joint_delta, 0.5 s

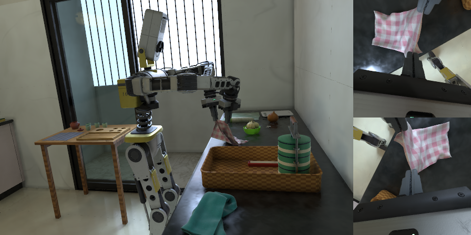R joints 91 22 -98 78 107 -81 -82, 471 -51 151, -18 17 -97, 69 72 0, 2. L joints 97 25 -105 113 82 -67 46, 400 18 149, 17 -17 -97, -69 -73 1, 2. Torso joints 481. Base. Camera 605 -1472 495, -27 94 -21, 96 26 -9

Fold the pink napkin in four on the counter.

R612525542538567452722499 L590559596440696408168498 T502
